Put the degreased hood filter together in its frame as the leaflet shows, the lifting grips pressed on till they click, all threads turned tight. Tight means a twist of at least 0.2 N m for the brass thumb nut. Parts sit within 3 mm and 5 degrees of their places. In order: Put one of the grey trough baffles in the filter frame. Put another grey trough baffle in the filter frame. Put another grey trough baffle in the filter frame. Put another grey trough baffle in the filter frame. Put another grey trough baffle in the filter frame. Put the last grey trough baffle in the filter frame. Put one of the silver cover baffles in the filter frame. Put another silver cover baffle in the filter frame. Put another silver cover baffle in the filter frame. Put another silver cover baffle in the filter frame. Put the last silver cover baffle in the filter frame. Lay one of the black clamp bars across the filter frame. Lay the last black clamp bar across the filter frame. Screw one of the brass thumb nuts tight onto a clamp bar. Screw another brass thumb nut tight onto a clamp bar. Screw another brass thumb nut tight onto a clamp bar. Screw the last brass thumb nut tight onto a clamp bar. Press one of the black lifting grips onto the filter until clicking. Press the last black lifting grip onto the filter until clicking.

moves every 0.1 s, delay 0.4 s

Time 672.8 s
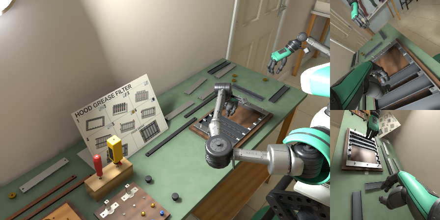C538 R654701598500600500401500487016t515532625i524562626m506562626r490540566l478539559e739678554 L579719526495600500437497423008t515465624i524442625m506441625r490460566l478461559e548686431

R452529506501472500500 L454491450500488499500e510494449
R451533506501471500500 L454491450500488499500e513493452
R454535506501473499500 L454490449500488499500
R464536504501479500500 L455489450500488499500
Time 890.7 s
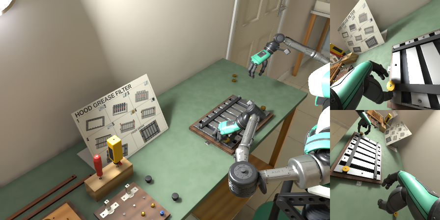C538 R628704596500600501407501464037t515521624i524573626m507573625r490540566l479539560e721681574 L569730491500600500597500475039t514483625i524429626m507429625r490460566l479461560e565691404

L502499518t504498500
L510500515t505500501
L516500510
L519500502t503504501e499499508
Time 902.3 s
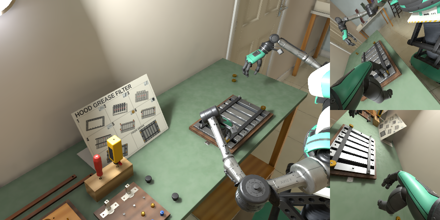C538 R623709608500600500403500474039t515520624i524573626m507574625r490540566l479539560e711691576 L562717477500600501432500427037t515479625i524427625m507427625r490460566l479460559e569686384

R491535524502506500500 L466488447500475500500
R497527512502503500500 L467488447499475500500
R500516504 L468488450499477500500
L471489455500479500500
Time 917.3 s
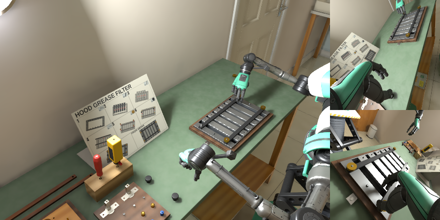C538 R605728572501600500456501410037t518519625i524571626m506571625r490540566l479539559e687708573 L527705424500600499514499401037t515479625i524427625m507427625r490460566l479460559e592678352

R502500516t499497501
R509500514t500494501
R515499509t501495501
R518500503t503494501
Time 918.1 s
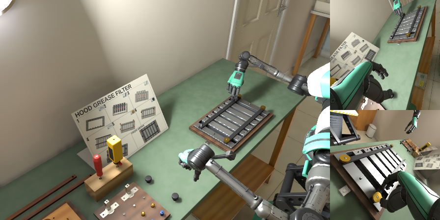C538 R601728579500600500456500410031t510525624i524571626m506571625r490540566l479539559e681707573 L527705424500600499514499401037t515479625i524427625m507427625r490460566l479460559e592678352

R490499484t502507499
R485500489t499507499
R483501497t496506499
R483501505500500500500t494504499
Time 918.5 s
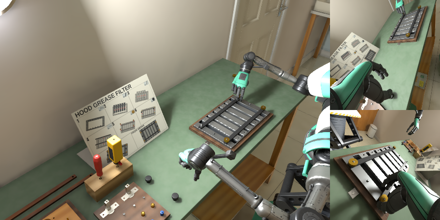C538 R606728576500600501455500410041t516516625i524571626m506571625r490540566l479539559e688707573 L527705424500600499514499401037t515479625i524427625m507427625r490460566l479460559e592678352

R488501513t493502500
R494500516t494499500
R503500517t495496501
R509500514
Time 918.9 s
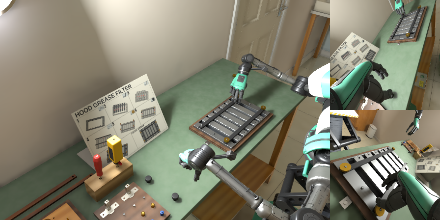C538 R602728571500600500455500410032t522524624i524571626m506571625r490540566l479539559e684708573 L527705423500600499514499401037t515479625i524427625m507427625r490460566l479460559e592678352

R515499509t500496501
R517499502t501497501e518497504
R517500494t504496501
R514500488t506499500
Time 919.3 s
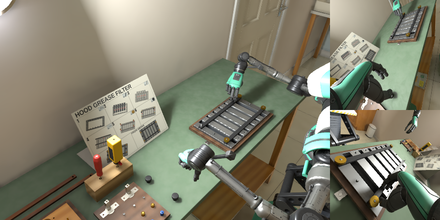C538 R599728576500600500455500410030t513527624i524571626m506571625r490540566l479539559e679707572 L527705424500600499514499401037t515479625i524427625m507427625r490460566l479460559e592678352

R507500482t508502500
R499499480t507506499
R490499482t505509499
R484499488t501510499
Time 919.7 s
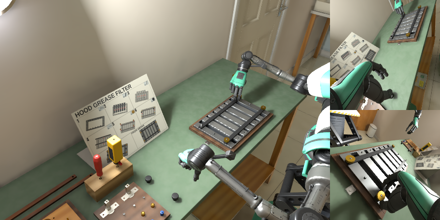C538 R604728578500600501455501410037t508520625i524571626m506571625r490540566l479539559e685706574 L527705424500600499514499401037t515479625i524427625m507427625r490460566l479460559e592678352

R481500497t498509499
R482500505t495505499
R487501512t496501500
R494500516t497497500
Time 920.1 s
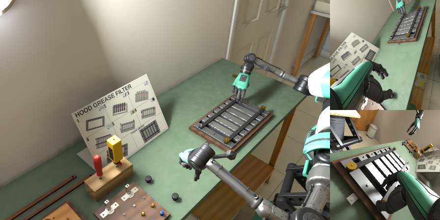C538 R606728572500600501455501411038t519518625i524571626m506571625r490540566l479539559e688708573 L527705424500600499514499401037t515479625i524427625m507427625r490460566l479460559e592678352

R503500517t498495501
R509499515t499495501
R515500510t500494501
R518500504t502494501
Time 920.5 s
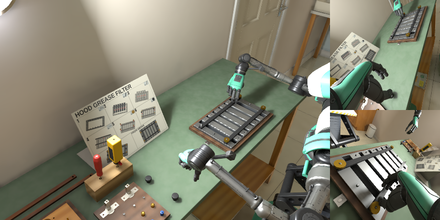C538 R599728573500600500455500410029t517528623i524571626m506571625r490540566l479539559e680707573 L527705424500600499514499401037t515479625i524427625m507427625r490460566l479460559e592678352

R515500502t504495501
R509500503t506498501
R503499502t503500500
Rt500502500
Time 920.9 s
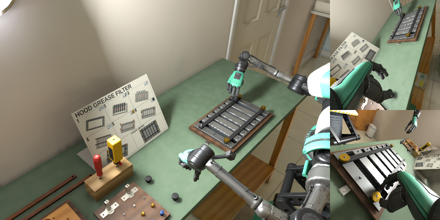C538 R601728579500600500456500410031t512525624i524571626m506571625r490540566l479539559e681706573 L527705423500600499514499401037t515479625i524427625m507427625r490460566l479460559e592678352

hold
Rt499502500
hold
R503500495
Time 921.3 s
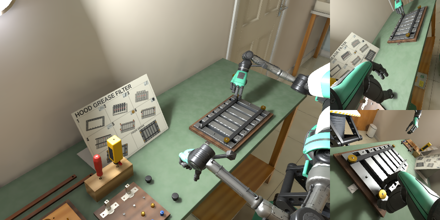C538 R605728580500600500455500410036t516520625i524571626m506571625r490540566l479539559e685706574 L527705424500600499514499401037t515479625i524427625m507427625r490460566l479460559e592678352

R507499487
R507499482
R501499480t501504499
R494500482t500505499
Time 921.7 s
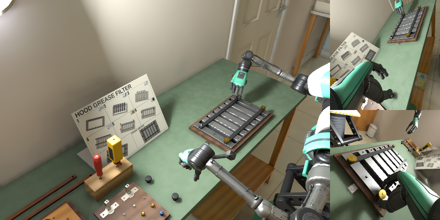C538 R605728580500600500455500410034t515522625i524571626m506571625r490540566l479539559e685706574 L527705424500600499514499401037t515479625i524427625m507427625r490460566l479460559e592678352

R487500486499500500500t499507499
R482500493t498507499
R480500502
R484500510t496502499
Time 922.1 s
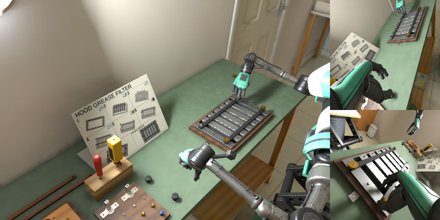C538 R607728573500600501455501411038t516518625i524571626m506571625r490540566l479539559e689707574 L527705424500600499514499401037t515479625i524427625m507427625r490460566l479460559e592678352

R491500516
R499500517t499498500
R506500517t501496501
R513500512t501496501
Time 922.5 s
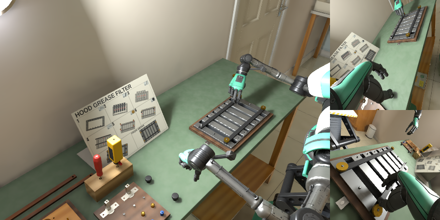C538 R600728571500600500455500411030t516526624i524571626m506571625r490540566l479539559e683708573 L527705423500600499514499401037t515479625i524427625m507427625r490460566l479460559e592678352

R518499507t502494502
R519500498t504494502
R517500490t507497501
R511500484e517500501
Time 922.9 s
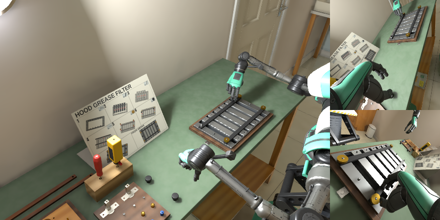C538 R600728578500600500455500411029t513527623i524571626m506571625r490540566l479539559e680707573 L527705423500600499514499401037t515479625i524427625m507427625r490460566l479460559e592678352

R503499481t506504499
R494499482t502505499
R487500486t500505499
R484500494
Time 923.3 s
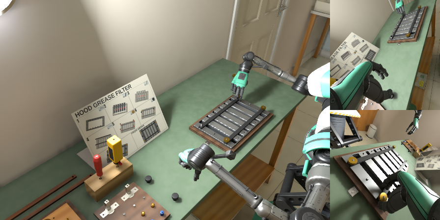C538 R606728577500600500455500411039t514517625i524571626m506571625r490540566l479539559e686707574 L527705424500600499514499401037t515479625i524427625m507427625r490460566l479460559e592678352

R483500503t497502500
R486500510
R491501515t495498500
R498501518
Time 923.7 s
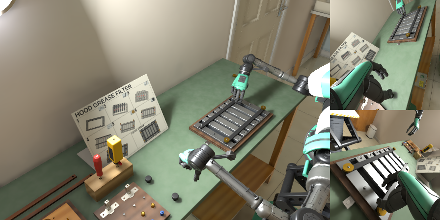C538 R604728571500600500455500411034t519522624i524571626m506571625r490540566l479539559e687708573 L527705424500600499514499401037t515479625i524427625m507427625r490460566l479460559e592678352

R506501518t496495501
R513500514t498492501
R519500507t500491502
R520500499t502492501
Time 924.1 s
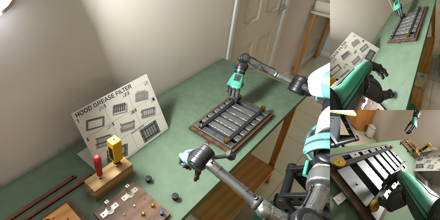C538 R598728574500600500455500411028t517528623i524571626m506571625r490540566l479539559e680707573 L527705423500600499514499401037t515479625i524427625m507427625r490460566l479460559e592678352

R517500490t505496501
R510499484t505500500
R502499481t504503500
R494500483t502505500
